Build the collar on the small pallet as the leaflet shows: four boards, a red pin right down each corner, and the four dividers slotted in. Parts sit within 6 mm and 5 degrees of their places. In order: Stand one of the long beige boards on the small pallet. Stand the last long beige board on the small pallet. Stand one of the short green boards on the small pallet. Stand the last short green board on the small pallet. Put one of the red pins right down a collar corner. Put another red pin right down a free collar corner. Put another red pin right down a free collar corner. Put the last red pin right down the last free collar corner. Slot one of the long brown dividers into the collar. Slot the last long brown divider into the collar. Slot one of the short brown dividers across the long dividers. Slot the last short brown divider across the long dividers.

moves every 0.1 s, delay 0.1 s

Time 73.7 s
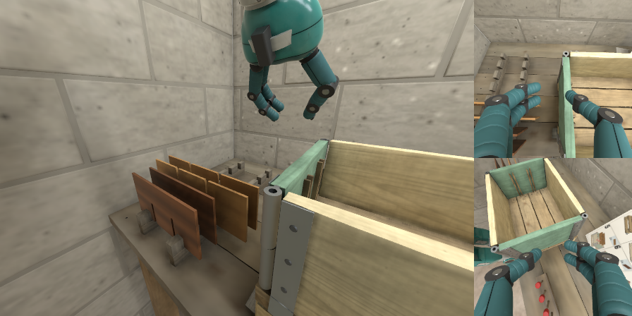C520 R626503237468578553586501551034t500474646i512525647m488525647e611477140 L519504321541575551577501436037t500528645i512473646m488473646e423444316 E531521

R521516453491509495500 L464495524502504497500
R521521454491508496500 L464494524503504498500
R520529459491506496500 L465495524503505498500
R520536464490503495500 L465495525502505497500
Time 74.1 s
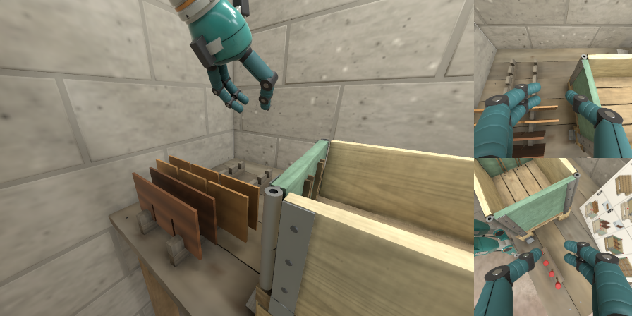C520 R635511216480586546592500539034t500474646i512525647m488525647e605481129 L503502332548572551572501431037t500528645i512473646m488473646e400445308 E531521

R518541469490501495500 L467495523502504497500
R516543473491501496500 L470496520502503498500
R512541481493500497500 L478497515501503499500
R508536488495500498500 L486498510501502499500
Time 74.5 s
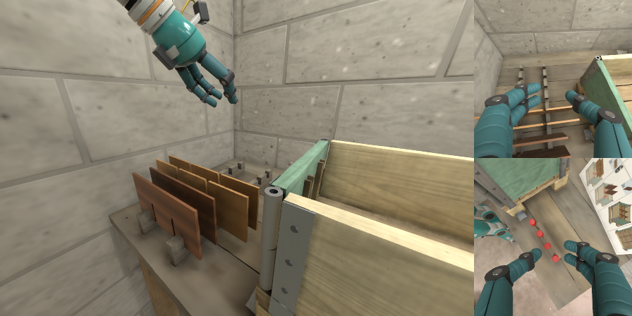C520 R643528203487593535593499537034t500474646i512525647m488525647e603485126 L490500341554568550568500427037t500528645i512473646m488473646e385447297 E531521

R504526493 L494499505
R502516497
R501509499499500500500 L500500500
R501504500 L500500500
